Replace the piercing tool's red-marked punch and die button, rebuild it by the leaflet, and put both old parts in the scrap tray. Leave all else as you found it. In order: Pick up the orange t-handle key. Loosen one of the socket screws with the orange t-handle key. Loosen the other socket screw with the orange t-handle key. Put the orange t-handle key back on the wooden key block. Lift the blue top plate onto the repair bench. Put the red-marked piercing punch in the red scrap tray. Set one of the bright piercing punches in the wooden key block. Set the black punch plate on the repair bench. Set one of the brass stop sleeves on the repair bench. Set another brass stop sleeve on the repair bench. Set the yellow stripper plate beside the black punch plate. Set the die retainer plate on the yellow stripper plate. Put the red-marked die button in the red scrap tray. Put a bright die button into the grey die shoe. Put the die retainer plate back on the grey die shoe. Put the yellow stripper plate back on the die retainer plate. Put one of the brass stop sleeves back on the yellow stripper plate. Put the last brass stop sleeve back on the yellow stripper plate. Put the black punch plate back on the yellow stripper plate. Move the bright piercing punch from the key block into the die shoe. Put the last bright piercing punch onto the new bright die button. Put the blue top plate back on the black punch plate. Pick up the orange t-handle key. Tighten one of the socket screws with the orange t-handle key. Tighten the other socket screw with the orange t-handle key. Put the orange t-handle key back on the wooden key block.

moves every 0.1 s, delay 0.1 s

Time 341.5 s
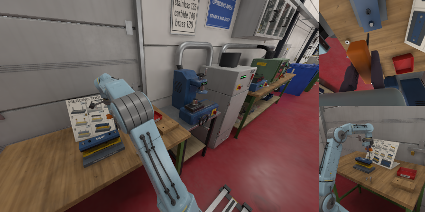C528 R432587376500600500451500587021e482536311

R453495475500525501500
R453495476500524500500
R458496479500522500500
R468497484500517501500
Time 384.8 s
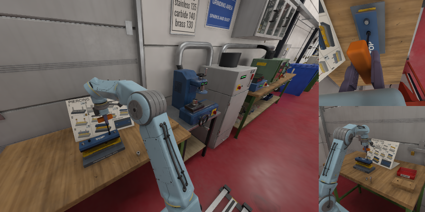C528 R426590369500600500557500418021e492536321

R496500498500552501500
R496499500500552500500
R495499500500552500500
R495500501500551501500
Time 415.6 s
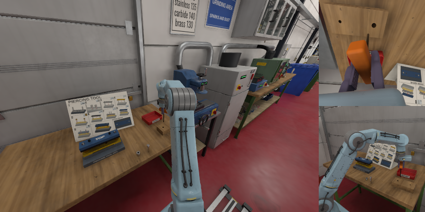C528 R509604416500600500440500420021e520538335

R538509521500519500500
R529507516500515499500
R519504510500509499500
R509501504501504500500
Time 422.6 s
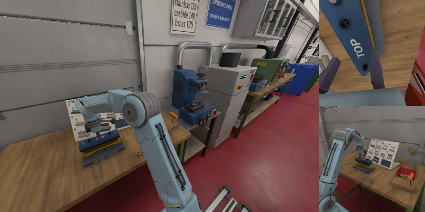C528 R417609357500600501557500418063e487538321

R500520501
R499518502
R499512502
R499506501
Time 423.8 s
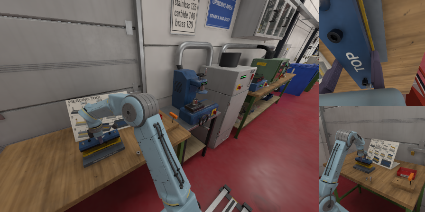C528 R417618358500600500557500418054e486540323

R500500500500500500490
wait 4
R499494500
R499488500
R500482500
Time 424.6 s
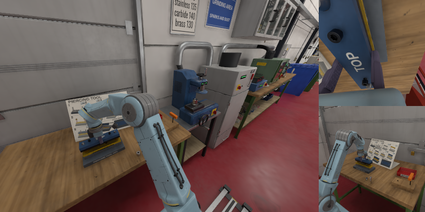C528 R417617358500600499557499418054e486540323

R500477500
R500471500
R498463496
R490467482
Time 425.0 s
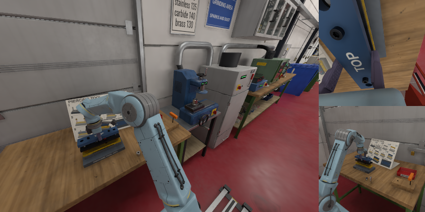C528 R417610358501600499557499418054e487538322

R481479467
R476497459
R476509457e489500491
R477516457e487503493
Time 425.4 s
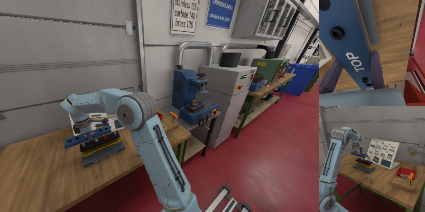C528 R410603346501600499556499417054e485537316

R476517457e484504490
R477517457e482504489
R477518457e480505489
R477518458e479507488
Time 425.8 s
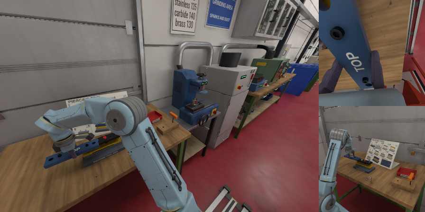C528 R400612327501600499556499417054e477539313

R477518459
R478521460
R479525463
R483529470501501501500
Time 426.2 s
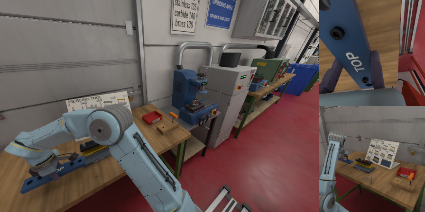C528 R390622308501600499557499418054e467544308

R488530479
R494525489501500501500
R498519496
R501513501
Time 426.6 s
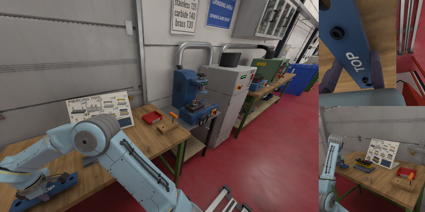C528 R385637298501600499556499417054e458550306

R501510501
R501503501
R501499500
hold
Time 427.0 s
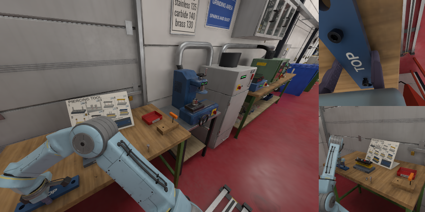C528 R385642298500600500556500417054e456552306

hold
R501502500500500500510
R500501500500500500509
R500500501
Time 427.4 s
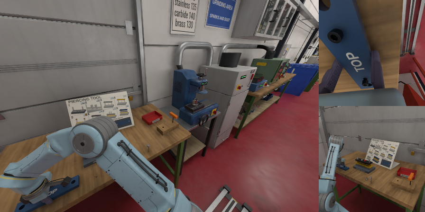C528 R385642298500600500556500417057e456552306

hold
hold
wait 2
R501493500
R501483499
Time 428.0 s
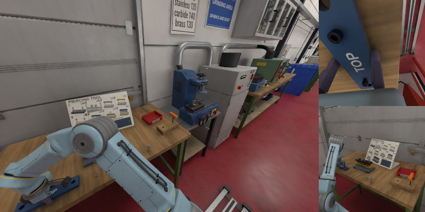C528 R385642298500600500556500417063e456552306

R501470500
R502461503500500500467
R507458512
R512461522
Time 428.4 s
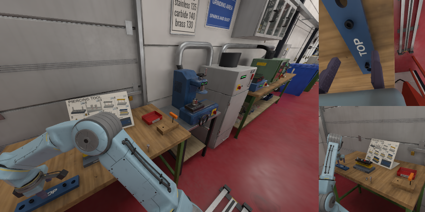C528 R385631299500600500556500417063e460547305

R517469532
R521477539
R524486543
R524491544
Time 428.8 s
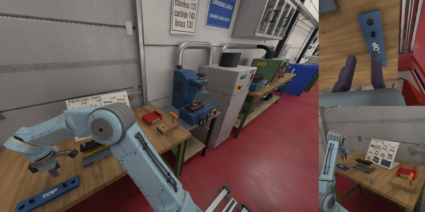C528 R392617312500600500556500417030e470541308

R524492545
R524492545
R524493545
R524493545
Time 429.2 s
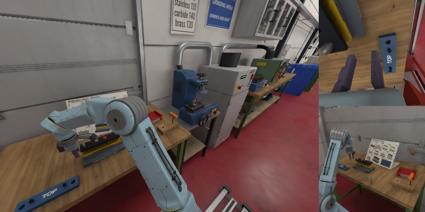C528 R403612334500600499556500417030e479538314

R524493544
R524494544501499500500
R522496542
R520499538
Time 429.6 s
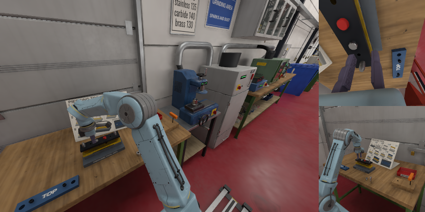C528 R414610353500600500557500418030e485538320

R514503527
R509506516
R504505507
hold
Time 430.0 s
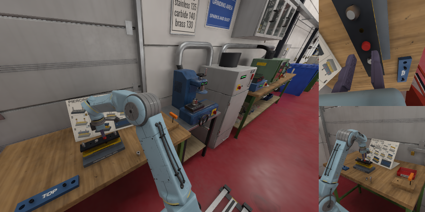C528 R419611364500600500557500418030e488539324

hold
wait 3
R499500500
hold
hold
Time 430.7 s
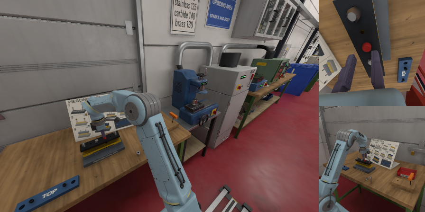C528 R419611364500600500557500418030e488540325

hold
R500506500500500500497
R500513500
R499516501
R499514502
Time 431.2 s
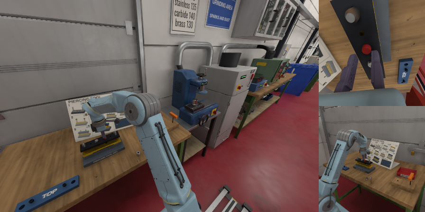C528 R419614364500600500557500418027e487540325

R499508501
hold
hold
R500500500500500500473
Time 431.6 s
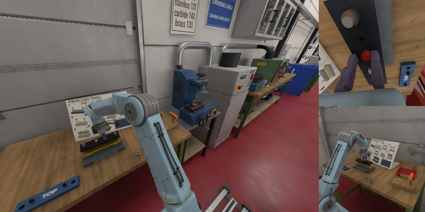C528 R418618364500600500557500418027e486541327

hold
hold
hold
hold
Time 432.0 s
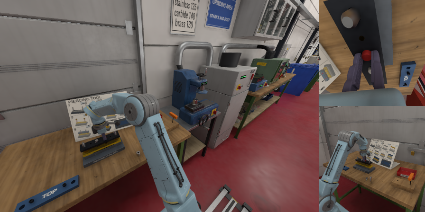C528 R418618364500600500557500418017e486541327

hold
hold
hold
R500492500
R500482500
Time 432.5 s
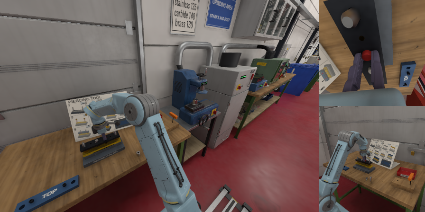C528 R418618364500600500557500418017e486541326

R500468500
R500458500
R503452502500500499500
R507452507
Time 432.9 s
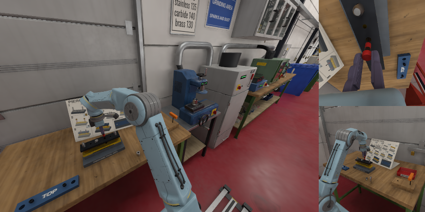C528 R419602365500600500557500418017e488539324

R518467520502500497500
R529485533503499495500
R534502539503499494500
R536512540504499494500
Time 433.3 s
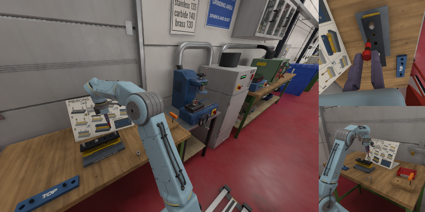C528 R427591375505600503558500418017e490538323

R536515540505498494500
R537515541505498494500e511506516
R536515540504499494500
R536515540504499494500
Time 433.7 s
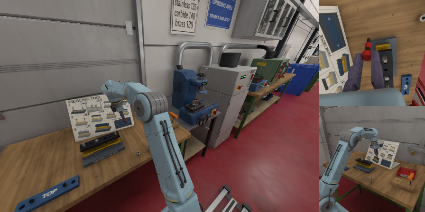C528 R443597393513599510559500419017e494540330

R536514540504498494500
R535514540505498494500
R536514540505499494500
R536514540505499494500
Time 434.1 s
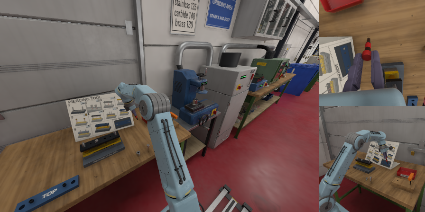C528 R457603409521597516561500421017e497544337

R536514541504499495500
R536514540504499495500
R536514540505498494500
R535514539505498494500
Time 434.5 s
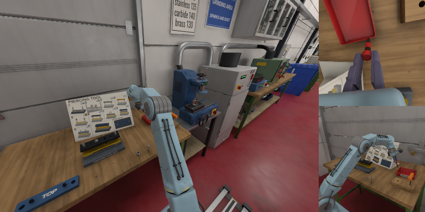C528 R474610429529593523562500422017e499551346

R533514538505499495500
R531512535504499495500
R524508526503499496500
R515506518502499498500
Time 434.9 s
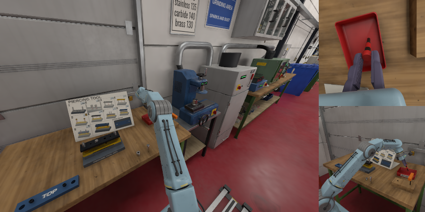C528 R488616445536589529564500423017e502560354

R507502508502499499500
hold
hold
hold
